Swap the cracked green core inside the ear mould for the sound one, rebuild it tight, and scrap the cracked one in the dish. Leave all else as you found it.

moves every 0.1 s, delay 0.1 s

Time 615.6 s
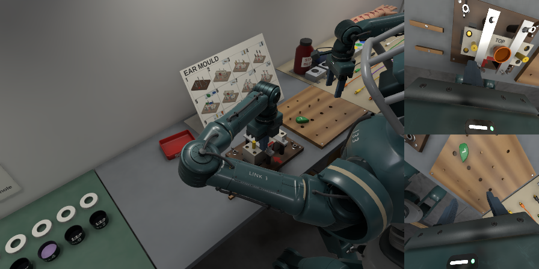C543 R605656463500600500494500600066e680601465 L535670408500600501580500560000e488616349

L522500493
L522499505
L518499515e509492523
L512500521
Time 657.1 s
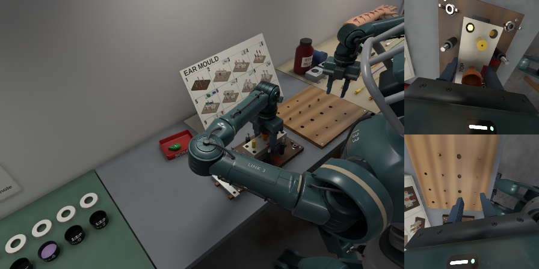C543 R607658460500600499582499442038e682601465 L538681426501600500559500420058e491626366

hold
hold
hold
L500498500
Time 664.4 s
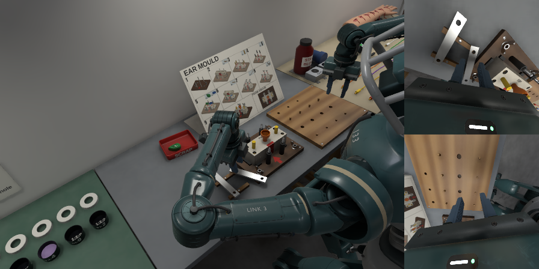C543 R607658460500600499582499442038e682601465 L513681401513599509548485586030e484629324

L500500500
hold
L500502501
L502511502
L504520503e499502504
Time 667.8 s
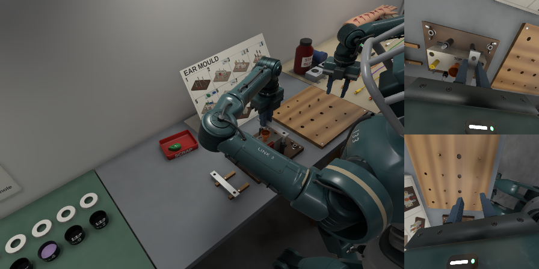C543 R607658460500600499582499442038e682601465 L541668437500600500580500560019e499615375

L500500499500500500500
hold
hold
L499502500
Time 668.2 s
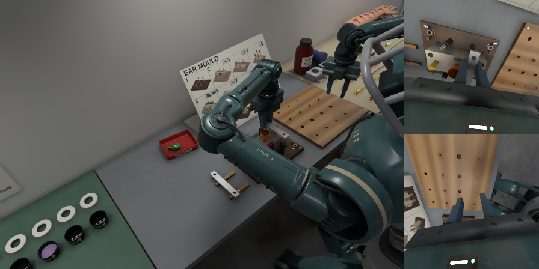C543 R607658460500600499582499442038e682601465 L541668437500600500580500560019e499615374

L500504500
L500506499
L500506499
L500507500
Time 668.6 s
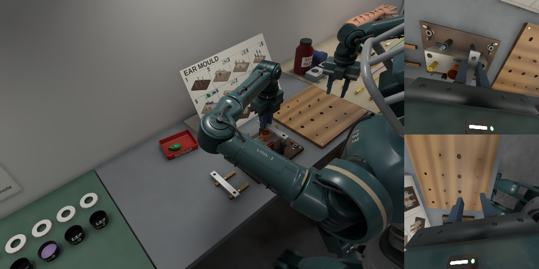C543 R607658460500600499582499442038e682601465 L541670437500600500580500560019e498616374

L500506501
L500504500
hold
hold
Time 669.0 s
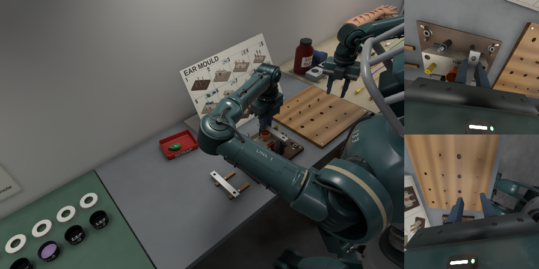C543 R607658460500600499582499442038e682601465 L541672437500600500580500560019e498617375

hold
L500505500
L500509500
L500509500
L500506500500500500510
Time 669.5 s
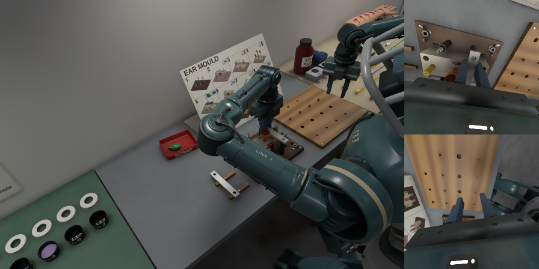C543 R607658460500600499582499442038e682601465 L541675437500600500580500560019e498618375

L500503500500500500509
hold
hold
L500498500
L500488500
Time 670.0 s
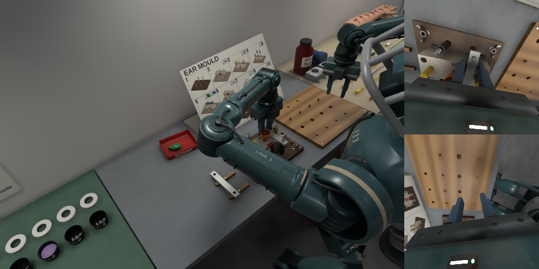C543 R607658460500600499582499442038e682601465 L541676437500600500580500560028e498619375

L499477499e502486496
L493475491500500500503
L486480481
L477489467
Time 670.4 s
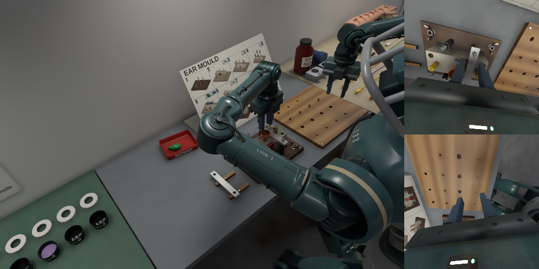C543 R607658460500600499582499442038e682601465 L540668436500600500580500560031e498614373

L471497458
L467500454
L467501453e483506446
L467501453500500501500e487507444
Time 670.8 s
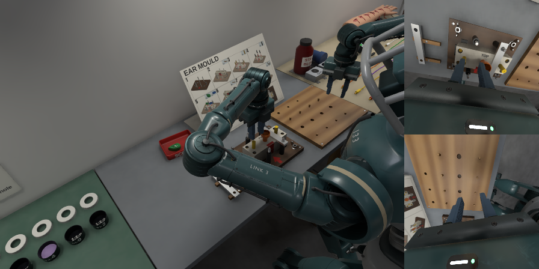C543 R607658460500600499582499442038e682601465 L526666417500600500580499560031e488616348

L467501453e491511443
L467502454e495515444
L468506456499499500500e499517446
L472519461e502520451
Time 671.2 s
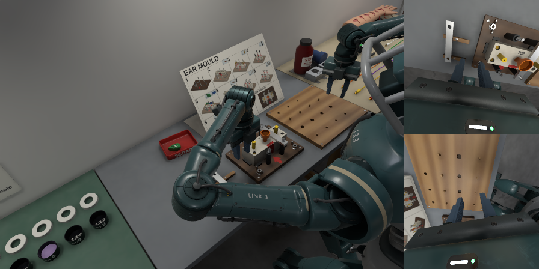C543 R607658460500600499582499442038e682601465 L513666397500600501580500560031e485622324

L478532469e504521462
L487535481
L495530493
L499518499
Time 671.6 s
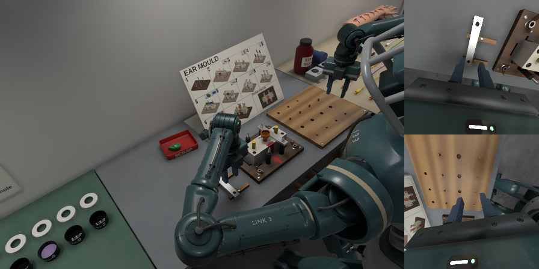C543 R607658460500600499582499442038e682601465 L505679385500600500580500561031e487630312

hold
hold
hold
hold
L500511500
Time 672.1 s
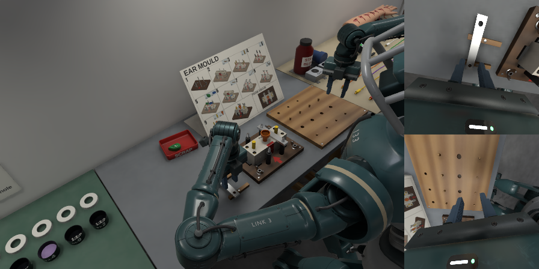C543 R607658460500600499582499442038e682601465 L505682385500600500580500561031e487630312

L499521500
L499522500
L500515500
L501508500
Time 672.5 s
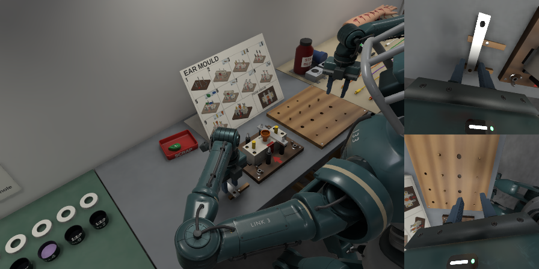C543 R607658460500600499582499442038e682601465 L505689385500600500580500561031e486633312

L500503500
hold
L500500500500500500469
hold
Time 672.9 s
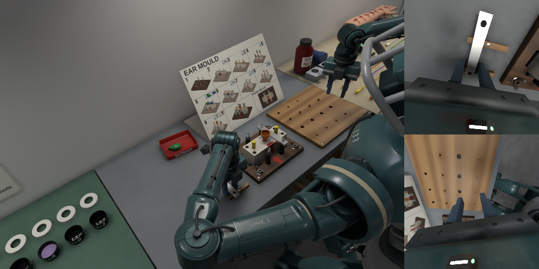C543 R607658460500600499582499442038e682601465 L505690385500600500580500561030e486633312

hold
hold
hold
hold
L500490500
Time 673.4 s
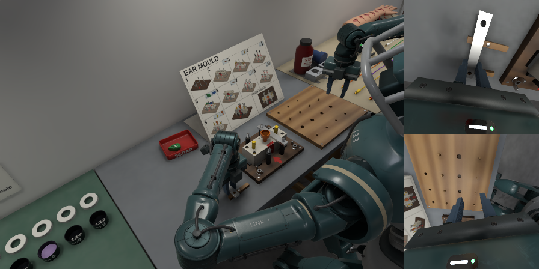C543 R607658460500600499582499442038e682601465 L505690385500600500580500561019e486633312

L500477500
L501463501
L503454502e500485504
L510454509e499479515
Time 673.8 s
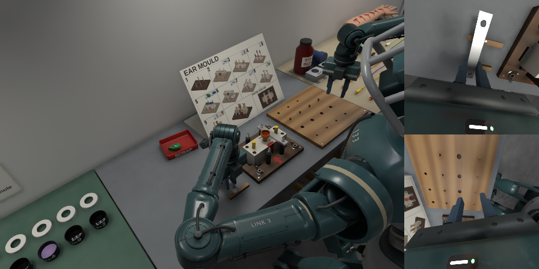C543 R607658460500600499582499442038e682600465 L505679386500600500579500561019e486629313

L519460518
L529473527
L535486532500501500500
L538496534
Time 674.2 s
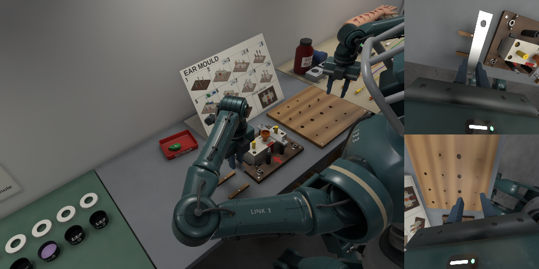C543 R607658460500600499582499442038e682600465 L514664394500600500579501561019e485620328

L539499535e505484549
L537500535e509484548
L535501533e512487546
L526504523
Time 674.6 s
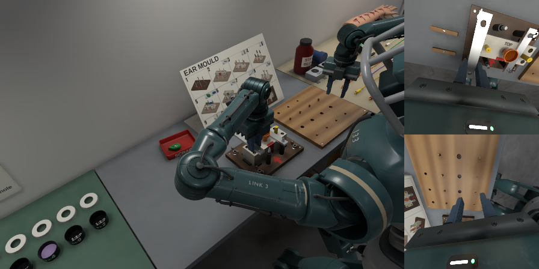C543 R607658460500600499582499442038e682601465 L530664409499600500580501560019e489613350

L516507514
L506510506
L501511501
L500508500
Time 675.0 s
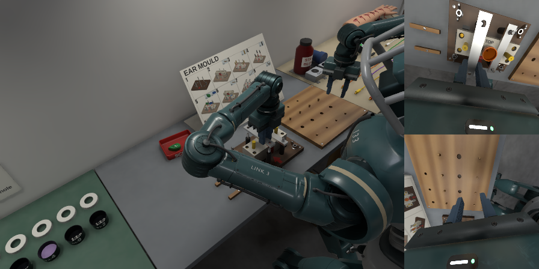C543 R607658460500600499582499442038e682601465 L536667415499600500580501560019e490614355

hold
hold
hold
L499501500
L499503500
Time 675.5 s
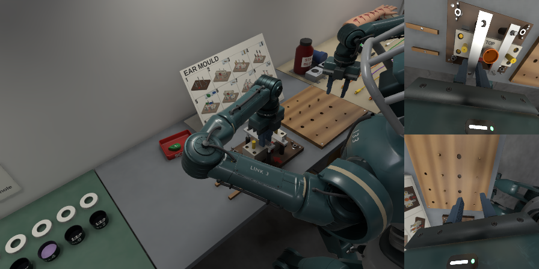C543 R607658460500600499582499442038e682601465 L536669415499600500580500560019e490615355

L500506500
L500507500
L500506500
L500505500
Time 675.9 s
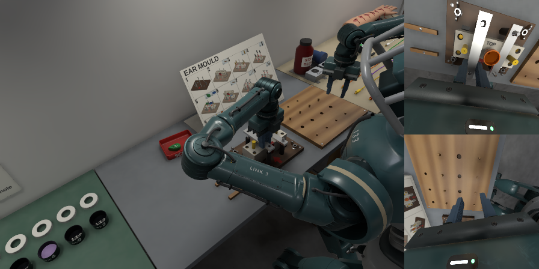C543 R607658460500600499582499442038e682601465 L536671415499600500580500560019e490616356

L500504500
hold
hold
hold
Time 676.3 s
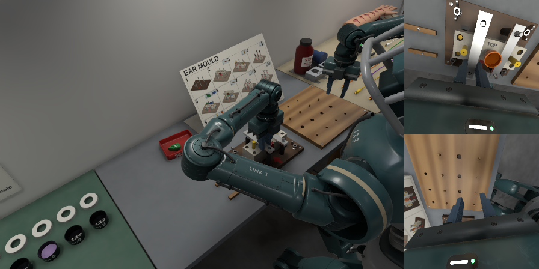C543 R607658460500600499582499442038e682601465 L536672415499600500580500560019e489616356

L500504500
L500509500
L500509500
L500506500500500499510
L500503500500500499509
